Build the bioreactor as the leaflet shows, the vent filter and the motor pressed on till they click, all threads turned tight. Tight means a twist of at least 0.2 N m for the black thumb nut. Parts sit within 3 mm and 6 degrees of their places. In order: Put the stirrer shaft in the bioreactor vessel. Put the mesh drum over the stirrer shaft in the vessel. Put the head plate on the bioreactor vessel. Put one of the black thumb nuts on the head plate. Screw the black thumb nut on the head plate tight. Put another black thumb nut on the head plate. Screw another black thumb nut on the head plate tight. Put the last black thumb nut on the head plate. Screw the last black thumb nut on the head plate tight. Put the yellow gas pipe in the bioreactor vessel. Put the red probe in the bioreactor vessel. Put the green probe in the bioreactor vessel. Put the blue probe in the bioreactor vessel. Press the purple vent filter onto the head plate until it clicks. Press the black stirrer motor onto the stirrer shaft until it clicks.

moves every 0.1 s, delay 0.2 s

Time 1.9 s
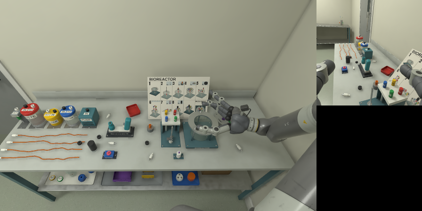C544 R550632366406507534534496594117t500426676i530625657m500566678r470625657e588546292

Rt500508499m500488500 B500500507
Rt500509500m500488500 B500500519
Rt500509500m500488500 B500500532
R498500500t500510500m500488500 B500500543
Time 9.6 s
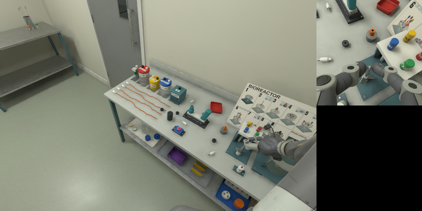C544 R619681363480573565594495535007t500484676i530625657m500514678r470625657e588546291

Rt500519491i500494505m500471484r500494505
Rt500530481i500493506m500455468r500493506
Rt500534479i500492506m500451463r500492506
R500497500t500534479i500492506m500450463r500492506
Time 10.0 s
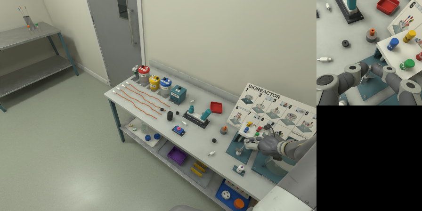C544 R619681363480573565594495535002t500487675i530622659m500512677r470622659e588546291

R500492500t500533480i500492506r500492506
R500482500i500492505r500492505
R500471500500501500500i500492505r500492505
R502458498500505500500i500492505r500492505
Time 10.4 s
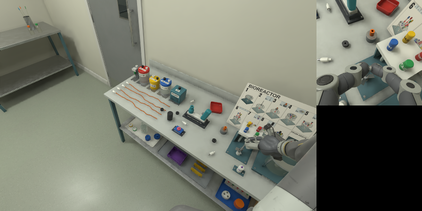C544 R619679363480573565594495535000t500488674i530613666m500511677r470613666e587545290

R507449496500510500500i500492505r500492505
R517446491500515500500i500492505r500492505
R526448487499518500500i500492504r500492504
R536455483500520500500
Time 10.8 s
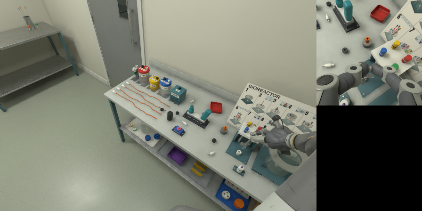C544 R622659362487573567597494524000t500488674i530602673m500511677r470602673e573534278

R543463481500522500500
R548473479500522500500
R551482478500522500500
R549496478500520500500
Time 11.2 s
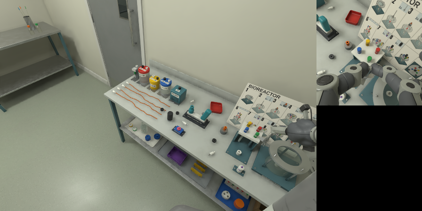C544 R637642355507573568600495496000t500488674i530596676m500512677r470596676e565529270

R544509481500516500500
R531525487500513500500
R517537493500510499500
R506546497
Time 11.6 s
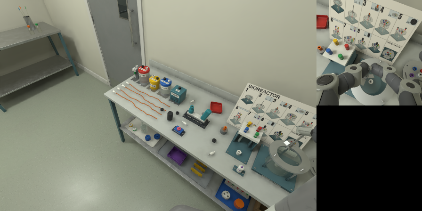C544 R658639345525573563594496467000t500488674i530596676m500512677r470596676e567530270

R501549498500502499500
R500543500
R499531500
R498516500
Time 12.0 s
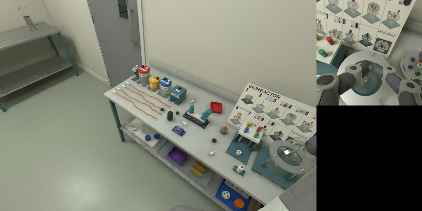C544 R663657343532573561591495459000t500488674i530596676m500512677r470596676e577535278

hold
hold
hold
hold
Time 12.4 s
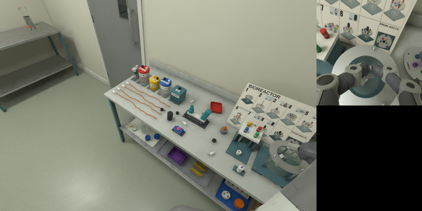C544 R663666343532573561591495458000t500488674i530596676m500512677r470596676e582539282

R499503501499500498500
R498507501499500497500
R498508501499500498500
R499507500
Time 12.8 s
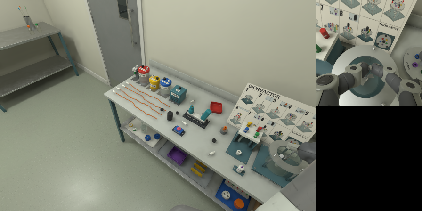C544 R663667344533573560591493459000t500488674i530596676m500512677r470596676e582539283

R499508499
R500508499
R500505500
hold
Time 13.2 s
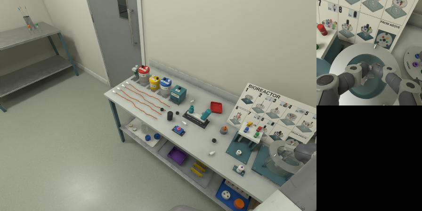C544 R662670343534573559591491459000t500488674i530596676m500512677r470596676e583540284

hold
R500505500
R500511500
R500510500
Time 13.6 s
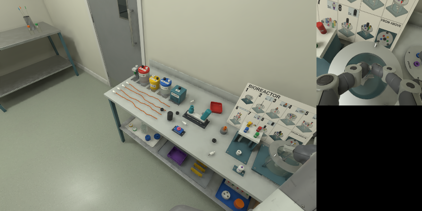C544 R662672343534573559591491459000t500488674i530596676m500512677r470596676e584541285

R500506500
hold
hold
hold
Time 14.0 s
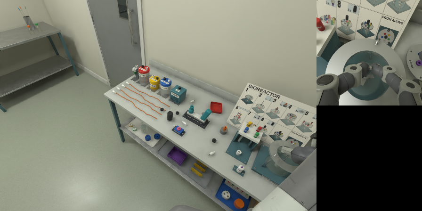C544 R662675344534573559591491459000t500488674i530596676m500512677r470596676e586543288

hold
Rt500517492i500499500m500471485r500499500
Rt500501500i500499500m500499500r500499500
R500499500t500499500i500501500m500501500r500501500
R499496500t500498500i500501500m500502500r500501500
R499488500t500497499m500502499
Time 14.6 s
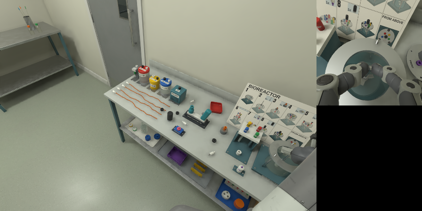C544 R662676343534573559591491459002t500487675i530595676m500512678r470595676e586543288

R499479500t500492499i500508496m500506499r500508496
R499466501499503501500t500491500i500517490m500507499r500517490
R497457503498506502500t500493501i500518489m500505500r500518489
R494460506498507502500i500516489r500516489
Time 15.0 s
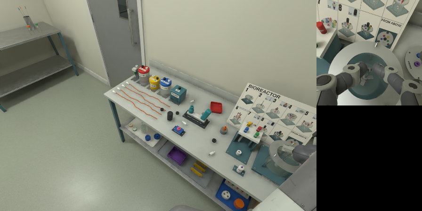C544 R662669343534573559590492458013t500482674i530600674m500518677r470600674e580538282

R492468508498506501500i500513490m500501501r500513490
R492473510497506501500i500509493r500509493e475491494
R492474510498506501500i500506495r500506495e474493499
R490478512498506501500
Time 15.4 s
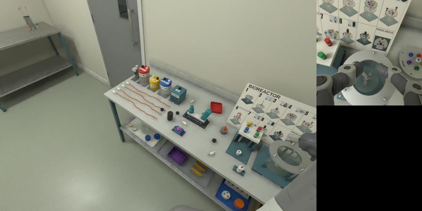C544 R660652346538575553586492449021t500477675i530620661m500522678r470620661e568532276

R488483513498506502500
R488486514498506502500i500501499r500501499
R487486515498505502500
R486486515498506502500e483499504
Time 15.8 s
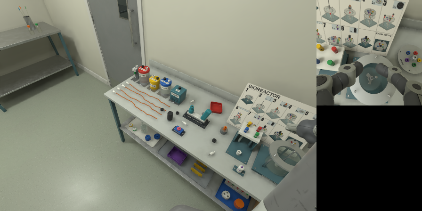C544 R656644351541577548582492443022t500477675i530624657m500522678r470624657e561530276

R484491517498507502500e484500507
R482494520498508502500e482502513
R480496523498508502500e481504516
R478498524498508502500e481506519
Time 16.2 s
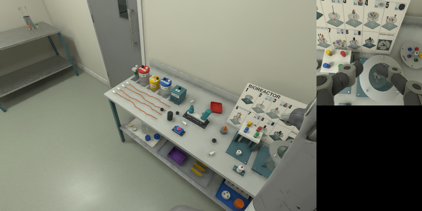C544 R648638359543580541576493435022t500477675i530625657m500522678r470625657e551530280

R474503529497511503500e478510527
R469509535497513503500
R466517540497515504500
R464524541497516505500
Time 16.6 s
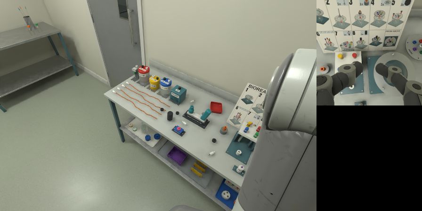C544 R637638371545583532565493425022t500477675i530625657m500522678r470625657e540535292

R466531538497516505500
R468536536498516505500
R471541533498515506500
R475545529498514506500
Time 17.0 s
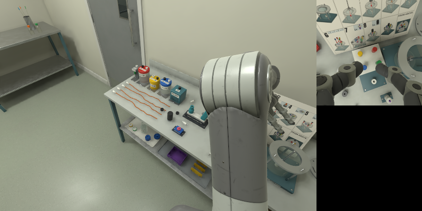C544 R624648386545587518548493412022t500477675i530625657m500522678r470625657e530546309

R479549525499513505500
R481552521500513505500
R486552516500512505500
R491551511500509504500
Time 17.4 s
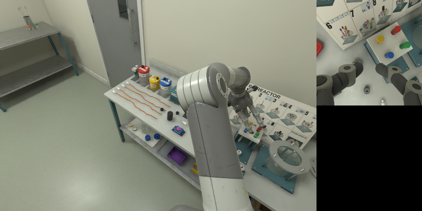C544 R612668399541591505527494404022t500477675i530625657m500522678r470625657e524566327

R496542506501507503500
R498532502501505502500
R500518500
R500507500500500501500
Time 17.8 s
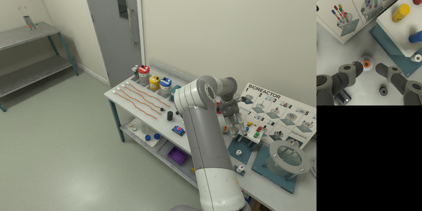C544 R607690404536593499512494401022t500477675i530625657m500522678r470625657e526582337

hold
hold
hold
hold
